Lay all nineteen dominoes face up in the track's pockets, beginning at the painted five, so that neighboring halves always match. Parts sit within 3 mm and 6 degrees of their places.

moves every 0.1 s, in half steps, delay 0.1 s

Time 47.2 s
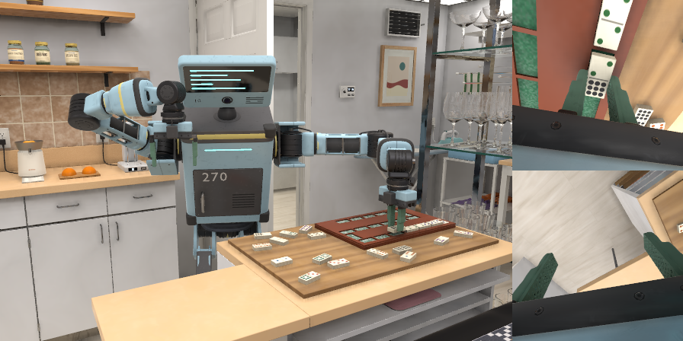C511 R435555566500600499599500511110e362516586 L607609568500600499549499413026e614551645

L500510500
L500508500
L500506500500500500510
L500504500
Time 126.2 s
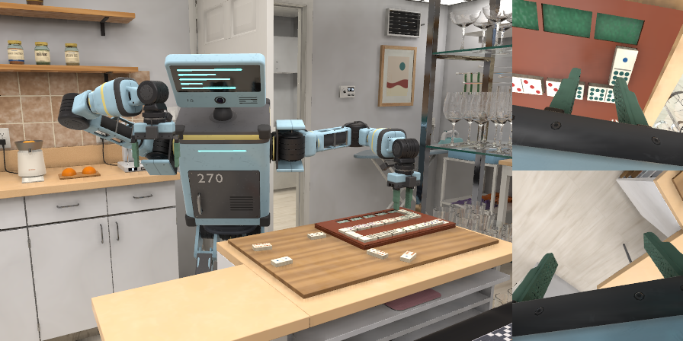C511 R422555562500600499600500498110e353516591 L624605612501600500593499536043e602545686

L409498421500534500500e530504444
L408498419500534500500e534506430
L406500420500534500500e533508421
L408500419500534500500e532508410
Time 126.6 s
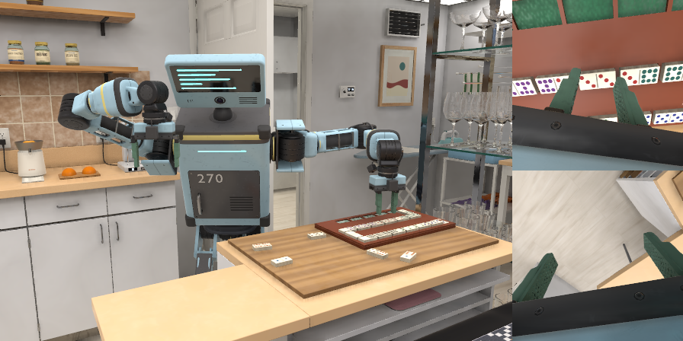C511 R422555562500600499600500498110e353516591 L604604595501600500599499511043e609546672

L408500419501534502500e530512403
L409498421499534503500e522516393
L406500420498534501500
L406500420500534500500
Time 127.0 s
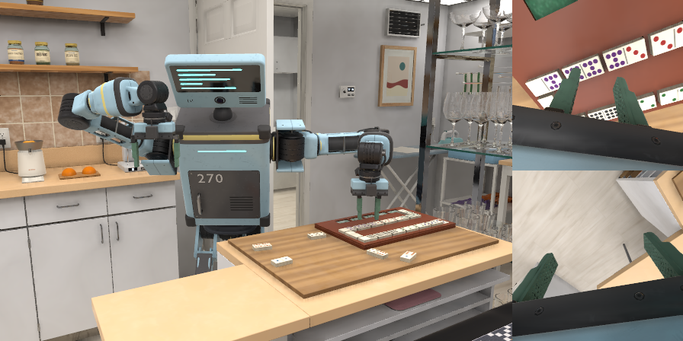C511 R422555562500600499600500498110e353516591 L583604577501600500599499485043e614549648

L408500419500534500500
L408500419500534500500
L409500421500534500500
L409498421500534500500
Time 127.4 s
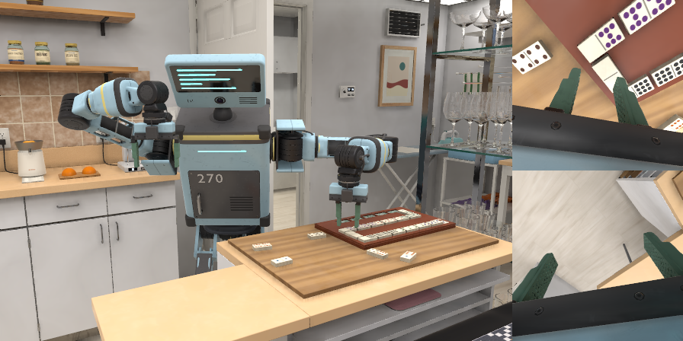C511 R422555562500600499600500498110e353516591 L563604560501600500592499461043e610553620

L405500418498534501500e453508382
L405500418498536501500
L408498419498534501500
L408500419500534500500
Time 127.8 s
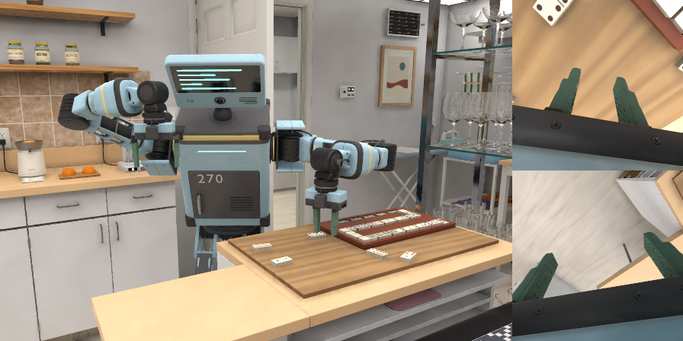C511 R422555562500600499600500498110e353516591 L543604542500600500579500438043e598555595

L406502420500534500500
L406506420498534501500
L409510421498534501500e412500426
L423518433500530500500e418500441
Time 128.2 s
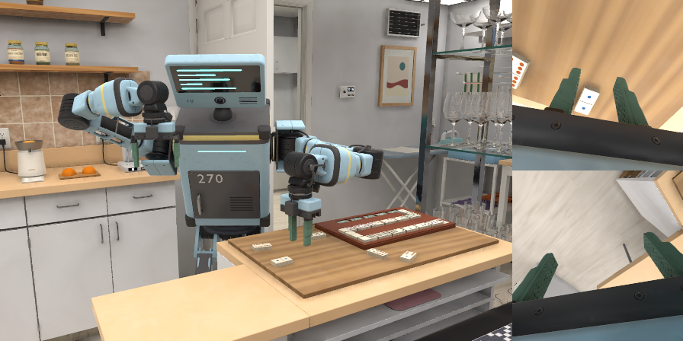C511 R422555562500600499600500498110e353516591 L522606525500600500560500420043e580557576

L440522447498522501500
L461522464498514501500
L482518480498508501500
L493510492
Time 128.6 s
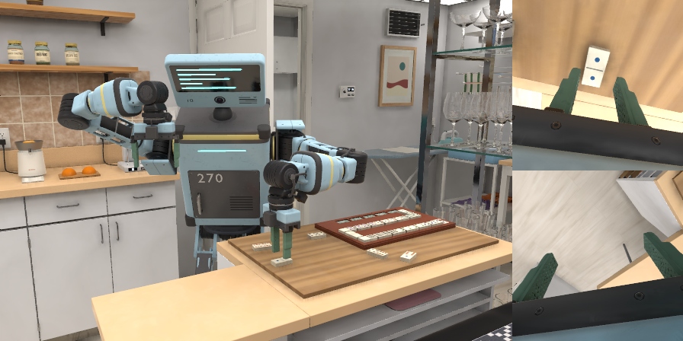C511 R422555562500600499600500498110e353515591 L512610517500600500550500413043e569558570

L499506498
hold
hold
hold
L491512500
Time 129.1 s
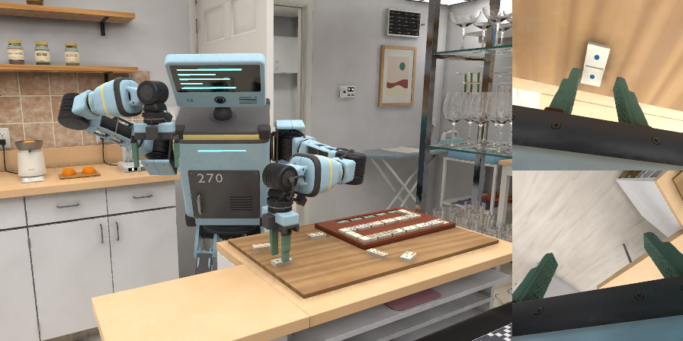C511 R422555562500600499600500498110e352515591 L512611516500600500550500413043e569558570

L483524503
L486522503
L494514501
L500508500
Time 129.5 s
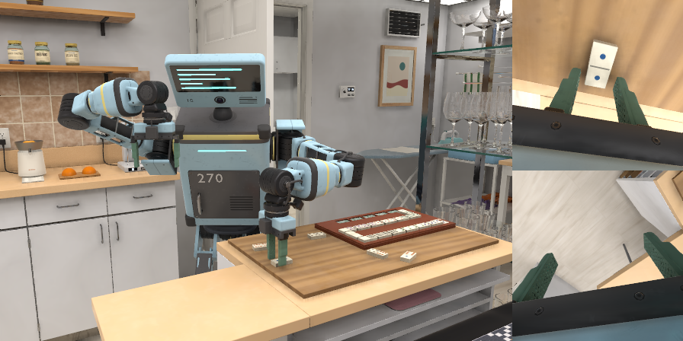C511 R422555562500600499600500498110e352515591 L510614517500600500550500413043e567560569

hold
hold
L500498500500500500472
hold
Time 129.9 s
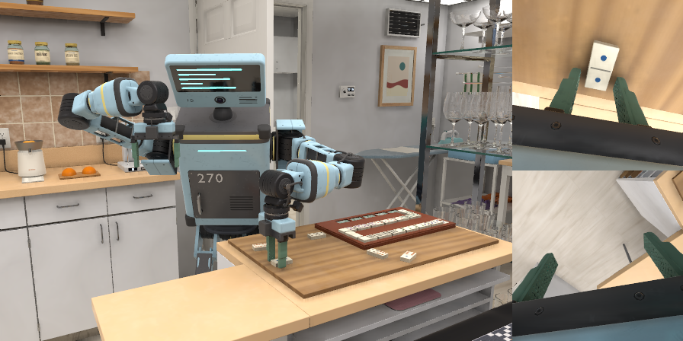C511 R422555562500600499600500498110e352515591 L510615517500600500550500413042e567561569

L500500500
hold
hold
hold
L500482500
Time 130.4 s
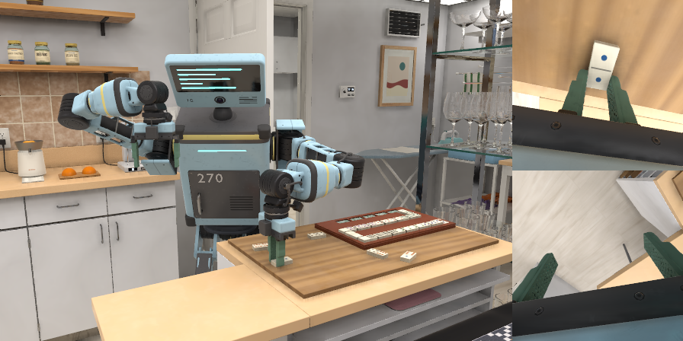C511 R422555562500600499600500498110e352515591 L510615517500600500550500413026e567561569

L501464502
L511458512
L528464528
L556472553e564480535
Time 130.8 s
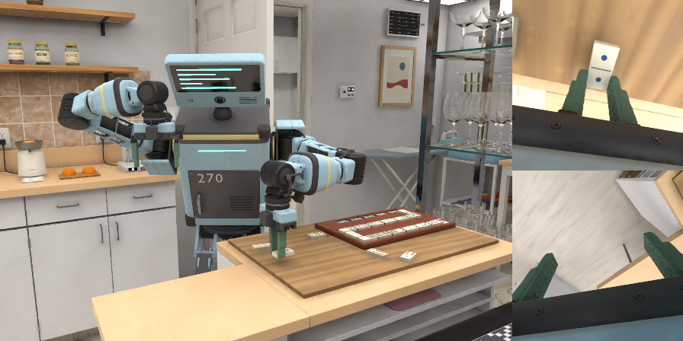C511 R422555562500600499600500498110e352515591 L513607520500600499550500413026e571558571

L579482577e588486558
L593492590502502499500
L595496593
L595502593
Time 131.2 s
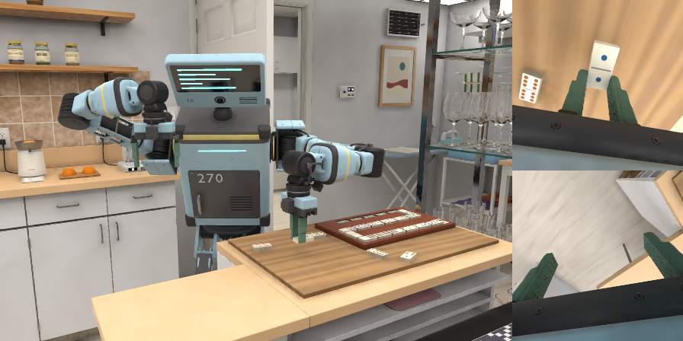C511 R422555562500600499600500498110e352515591 L531604537500600499549499413026e591556586

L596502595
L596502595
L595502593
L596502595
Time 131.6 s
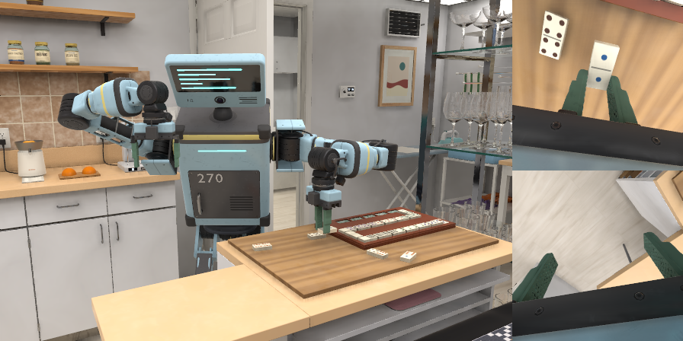C511 R422555562500600499600500498110e352516591 L552605558500600499549499413026e607554611

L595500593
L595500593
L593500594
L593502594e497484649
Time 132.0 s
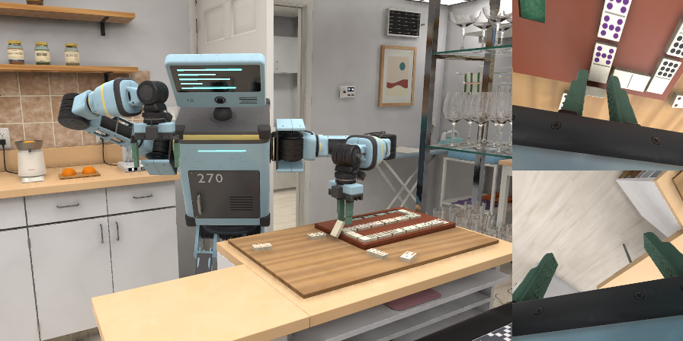C511 R422555562500600499600500498110e352516591 L572605578500600499549499413015e614549643

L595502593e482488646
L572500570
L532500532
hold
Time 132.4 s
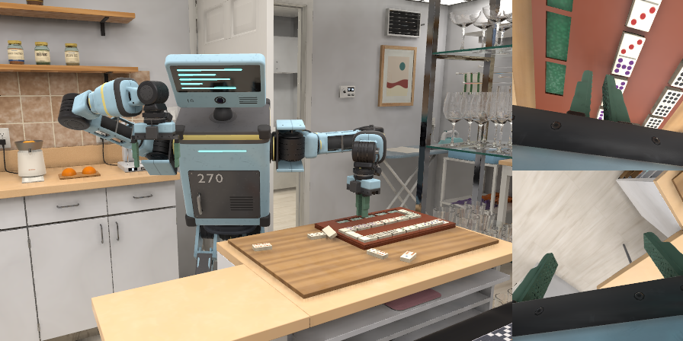C511 R422555562500600499600500498110e352516591 L587605593500600499549499413015e610547666

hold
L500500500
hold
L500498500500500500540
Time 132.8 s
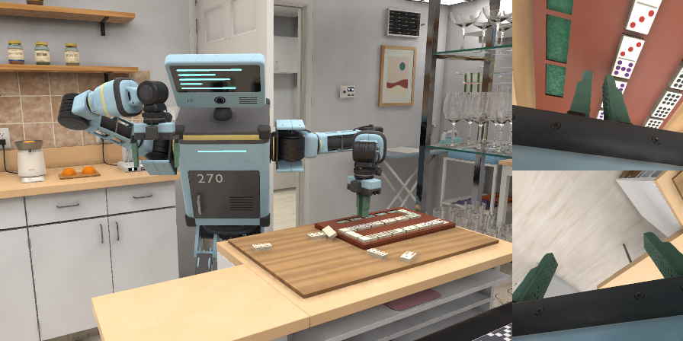C511 R422555562500600499600500498110e353516591 L587605592501600500549499413015e611547666

L490482490500500500540
L478460478500500500540
L467450466500500500538
L457452458
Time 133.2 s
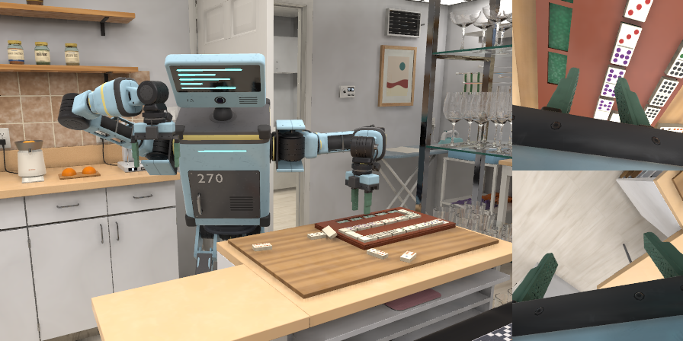C511 R422555562500600499600500498110e353516591 L583598588501600499549499413061e612547660

L451456450
L447460447
L448464449
L452470452
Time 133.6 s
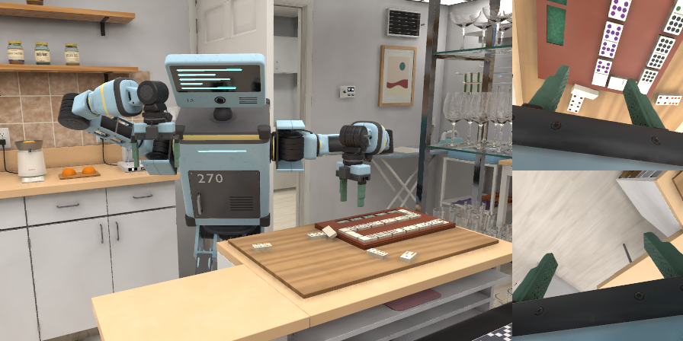C511 R422555562500600499600500498110e353516591 L571589577500600500549499413070e614549640

L458476459
L468482468
L480490481
hold
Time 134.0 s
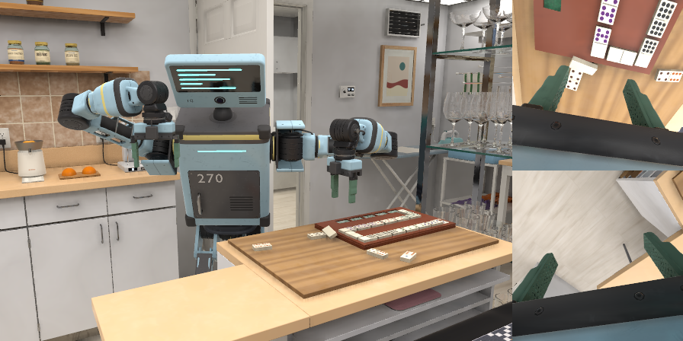C511 R422555562500600499600500498110e353516591 L564585570500600500549500413070e612550627

L499498498
hold
hold
L494524501498504508500
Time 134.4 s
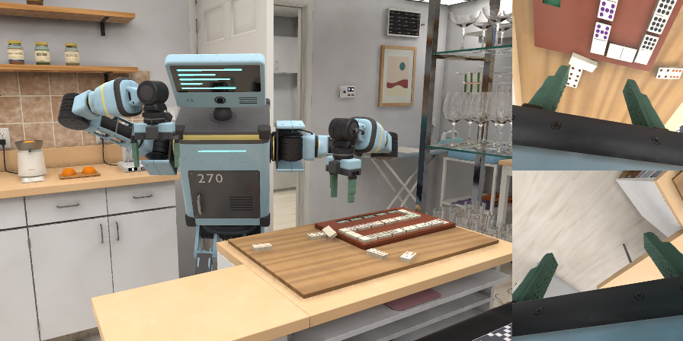C511 R422555562500600499600500498110e353516591 L564584570500600500549500413070e612550627

L488548502497508523500
L477574504494514542500
L468584504490520559500
L471574505487520558500
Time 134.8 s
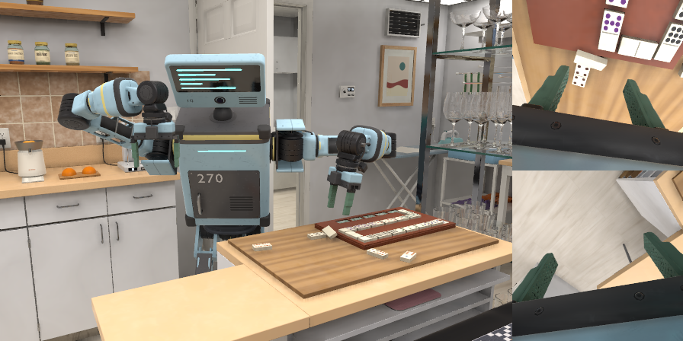C511 R422555562500600499600500498110e352516591 L559599571472596497539508408070e614550639

L477552504487514549500
L484530500489508534500
L491516500492504518500
hold
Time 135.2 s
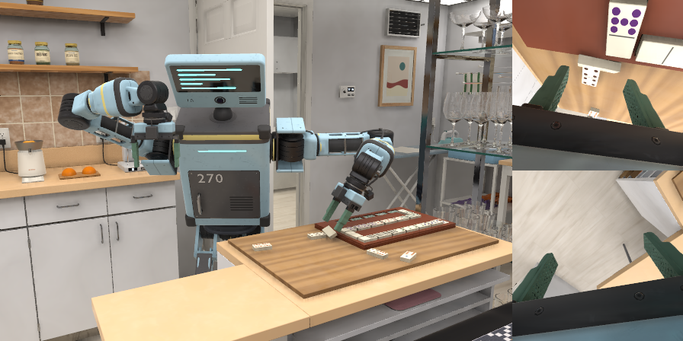C511 R422555562500600499600500498110e352516591 L556607571448585493529510405070e614549646

L498504501499500503500
L500502500
hold
hold
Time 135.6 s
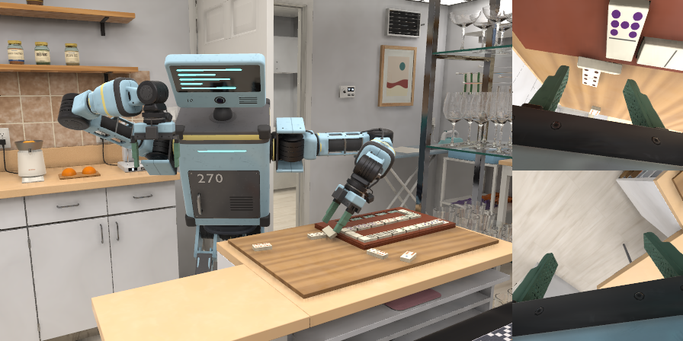C511 R422555562500600499600500498110e353516591 L556607571447584492529510405070e614549646

hold
L497502499502500499500
L496504500503500501500
L495504499
L495506499
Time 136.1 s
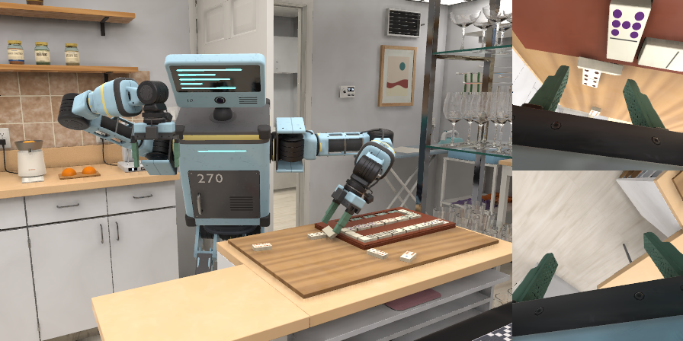C511 R422555562500600499600500498110e353516591 L555608571447584493529511405070e614549645

L493512499
L488516500
L490514499
L495510499
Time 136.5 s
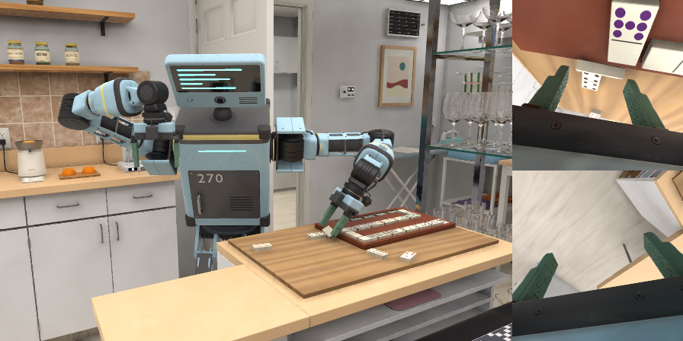C511 R422555562500600499600500498110e353516591 L553611571447584493529511405070e614549643

hold
L498502501
L500500500500500500472
L500500500
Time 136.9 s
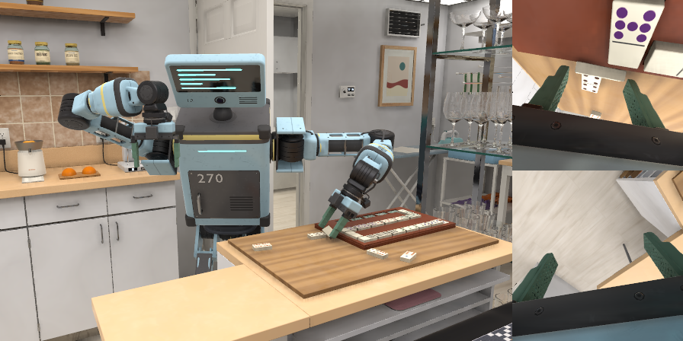C511 R422555562500600499600500498110e353516591 L553611571447584494529511405063e614550643

hold
hold
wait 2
L500480500
L500460500
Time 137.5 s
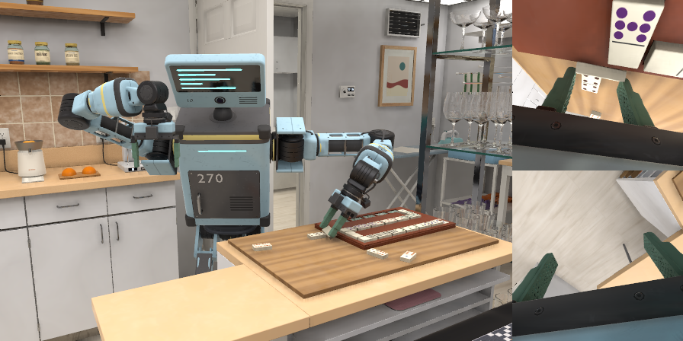C511 R422555562500600499600500498110e353516591 L553611571447584494529511405053e614549643

L498466492497506495500
L493482483492514486500
L487494466485526469500
L483498450480536456500
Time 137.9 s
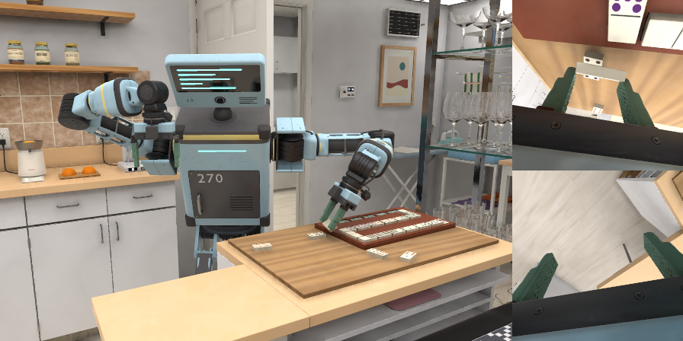C511 R422555562500600499600500498110e353516591 L552605568453588494523505403053e614551638

L481500442477540448500e485516393
L481502439480540445500e475512388
L483504438482540441500e464510380
L484510440487538441500
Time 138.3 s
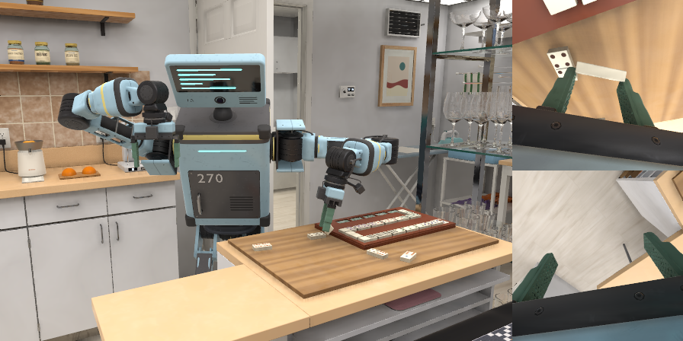C511 R422555562500600499600500498110e353516591 L547605556487599489490487401053e608554613

L482510436489536437500
L481512439492532438500
L485518449494524446500
L489520460497518454500
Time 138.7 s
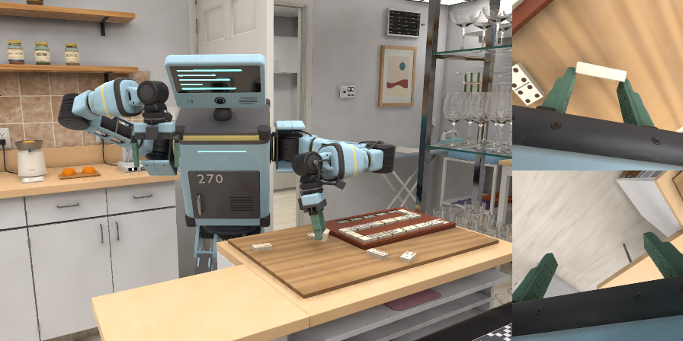C511 R422555562500600499600500498110e353516591 L544608543528594480460492409053e594556590

L493518476498512469500
L496512489500506484500
L500512496
L500514500
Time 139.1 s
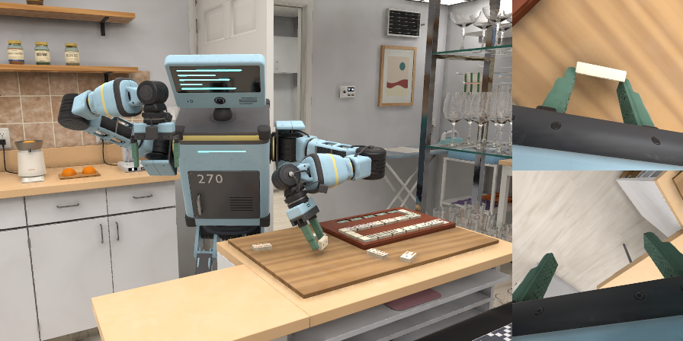C511 R422555562500600499600500498110e353516591 L542611538544587477453500412053e588558583

L500510500500500500500
hold
hold
hold
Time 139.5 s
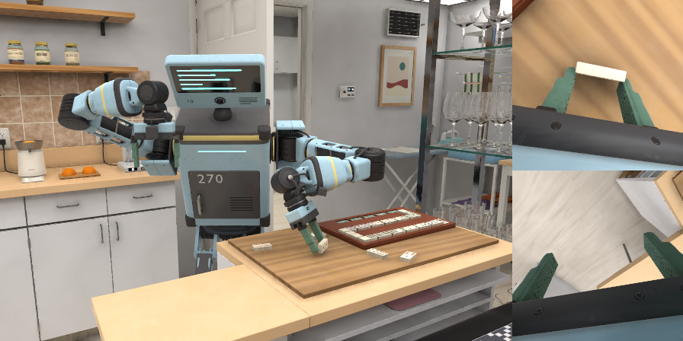C511 R422555562500600499600500498110e353516591 L542612538544587477453500412053e588558583

L500502500
L500506500
L500510500
L498508501
L498506501
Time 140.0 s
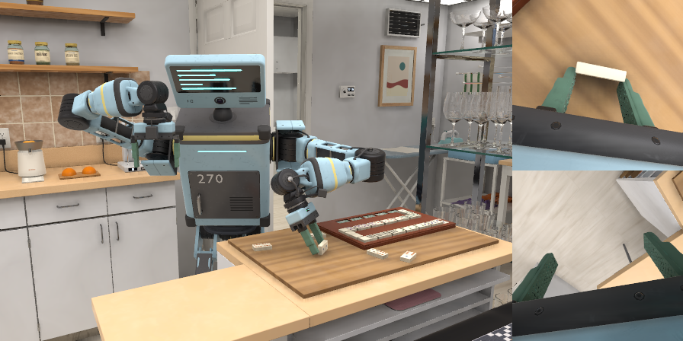C511 R422555562500600499600500498110e353516591 L542614538544587477453500412053e588559583

L500506500
L500506500
L501506502
hold
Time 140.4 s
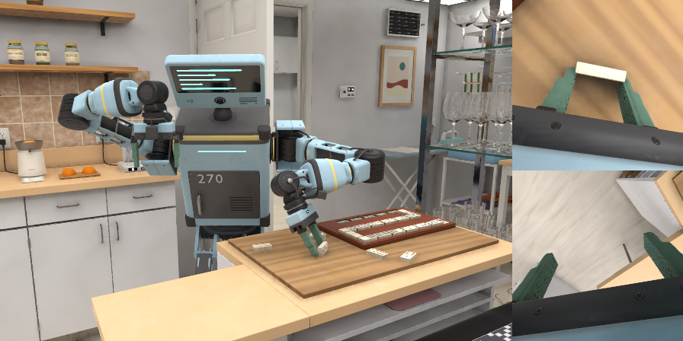C511 R422555562500600499600500498110e353516591 L542615538544586476453500412053e588559583

L500500500
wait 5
L500500500500500500513
hold
hold
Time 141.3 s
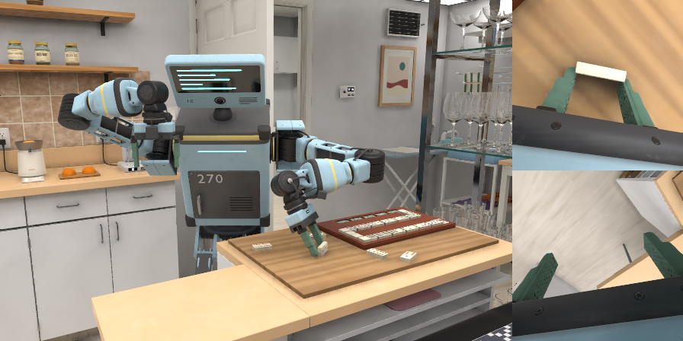C511 R422555562500600499600500498110e353516591 L542615538544587477453500412060e588559583

hold
hold
hold
L495488503
L490474506e497478495
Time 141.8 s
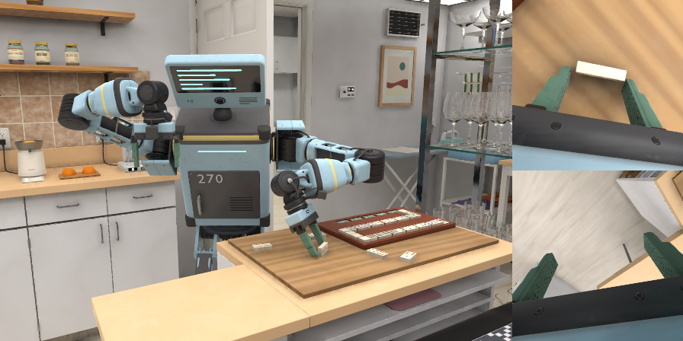C511 R422555562500600499600500498110e353516591 L542614538544587477453500412066e587559583

L486460508e495456491
L486452508e492442491
L490456506e494446494
L493466504e494456497
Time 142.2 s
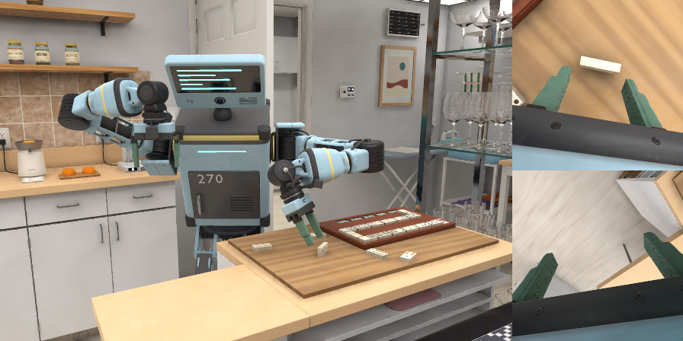C511 R422555562500600499600500498110e353516591 L539605539544587476453500412066e586548581

L497482502e497470499
L500492500e501480502
Le501488502
hold
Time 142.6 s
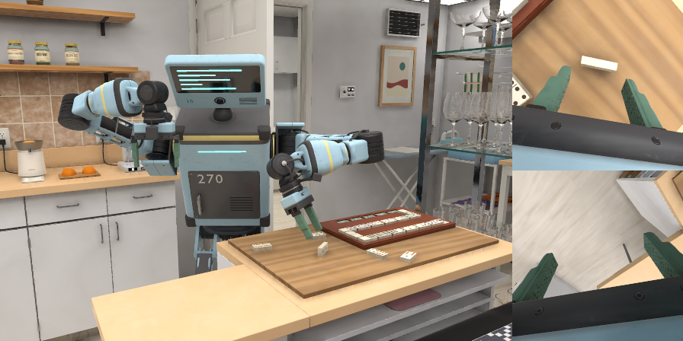C511 R422555562500600499600500498110e353516591 L539602540544587476453500412066e586544581

hold
hold
L505500497506500510504
L510500494513500523500
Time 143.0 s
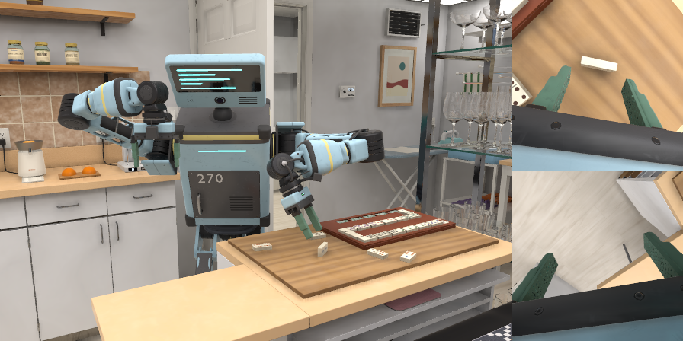C511 R422555562500600499600500498110e352516591 L539602539542588478453500412070e587544582

L518506492524500542500
L524510489531500558500
L524512486533500566500
L523514487536500567500
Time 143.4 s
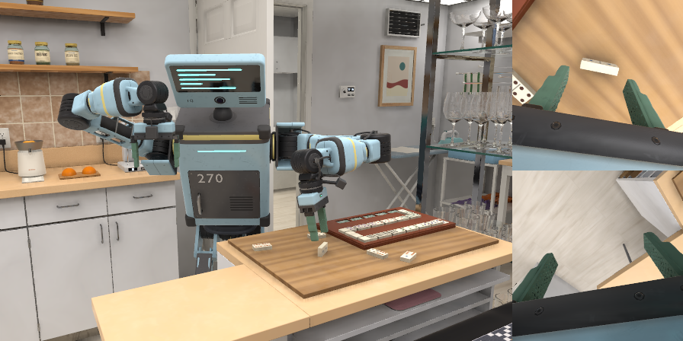C511 R422555562500600499600500498110e352516591 L544604537505600498453500412070e596548592

L517518490535500565500
L511520491533500566500
L509520495531500563500
L505518497529500555500
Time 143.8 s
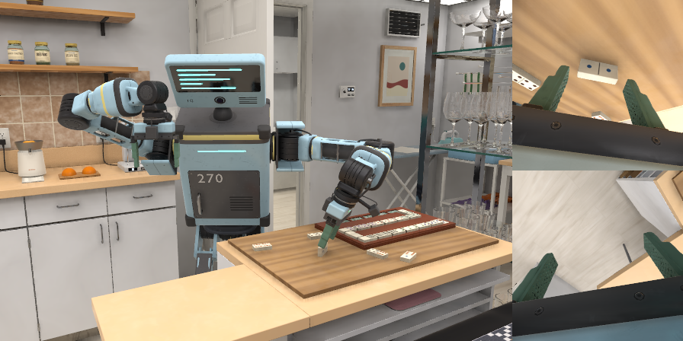C511 R422555562500600499600500498110e352516591 L547608535458588522453500412070e598555595

L502512499521500541500e488522484
L499508498511500524500
L498502501506500510500
hold
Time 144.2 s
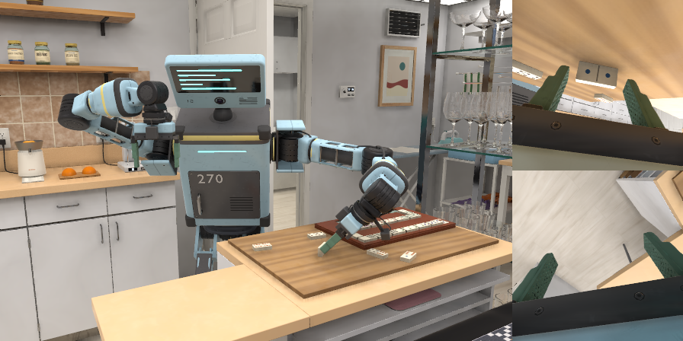C511 R422555562500600499600500498110e353516591 L547610535441574531453500412070e596559593

L500500500
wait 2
L495504503
L489506504
L488508507
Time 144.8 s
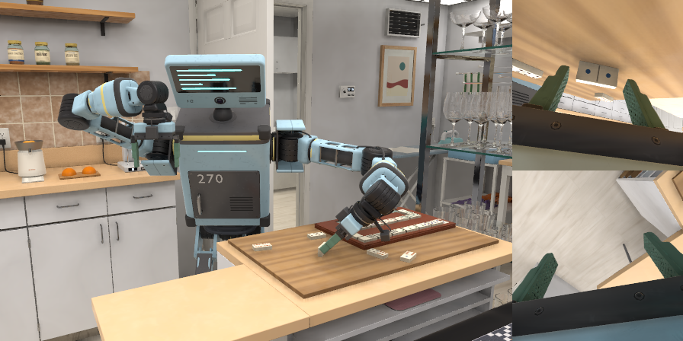C511 R422555562500600499600500498110e353516591 L546611535441574531453500412070e596559593

L490510506
L495510503
L495506503
L497504502
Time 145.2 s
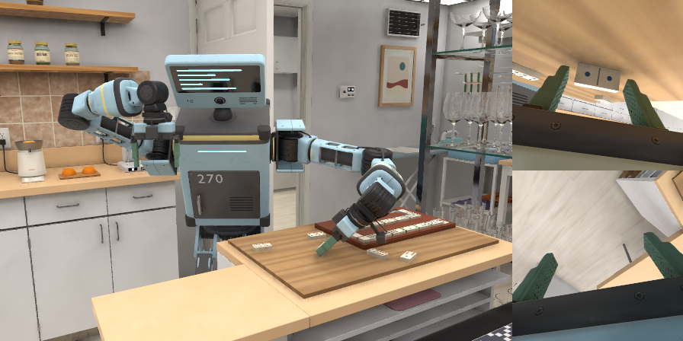C511 R422555562500600499600500498110e353516591 L544613536441574531453500412070e596560593

hold
hold
L500498500500500500472
hold
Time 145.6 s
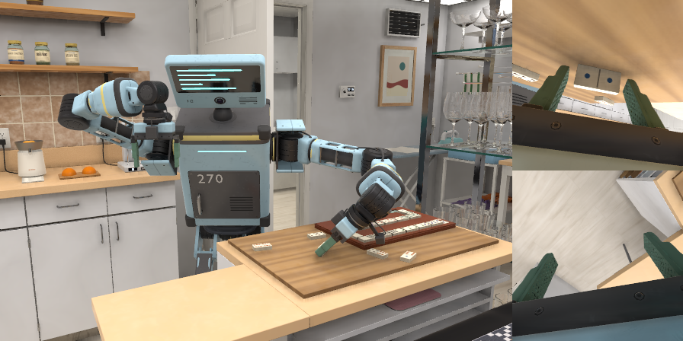C511 R422555562500600499600500498110e353516591 L544613537441574531453500412068e596560593

L500500500
hold
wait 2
L500492500
L500482500499502498500
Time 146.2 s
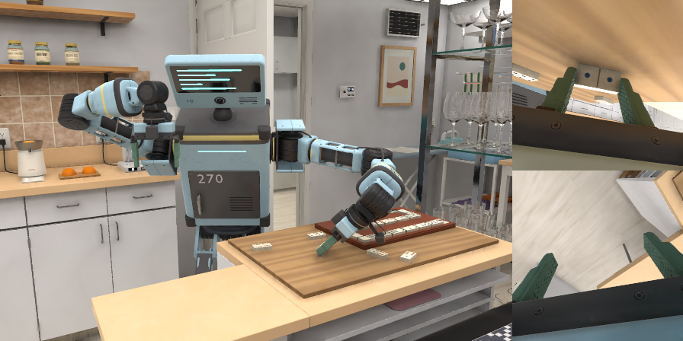C511 R422555562500600499600500498110e353516591 L544613537441574532453500412053e597560593

L500484500494500490500
L500492500487500477500
L500498500477500460500
L502500499470500443500
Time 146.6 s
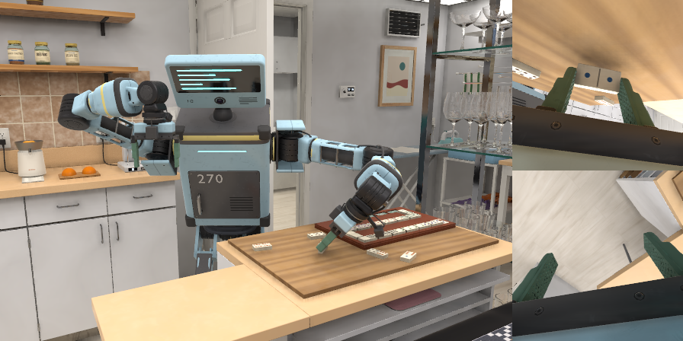C511 R422555562500600499600500498110e353516591 L544610537455586524453500412053e598556595

L502502499465500435500e502464499
L502504499465500435500
L500504500465500435500
L501504497465500435500
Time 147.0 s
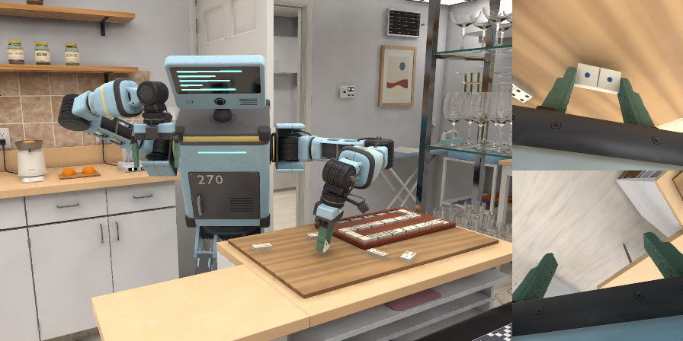C511 R422555562500600499600500498110e353516591 L544611537495600503453500412053e597550593

L501506497465500435500
L499506498464500437500e452488449
L499506498466500441500
L499504498469500446500
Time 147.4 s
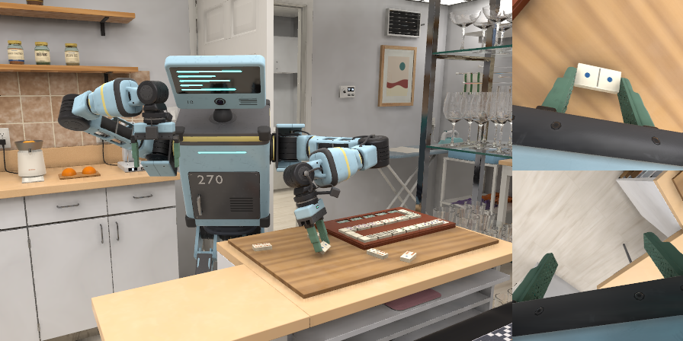C511 R422555562500600499600500498110e353516591 L544612536541588477452500412053e587548582

L498506501480500461500e451500459
L498504501488500475500e460484470
L502504499
L502506499
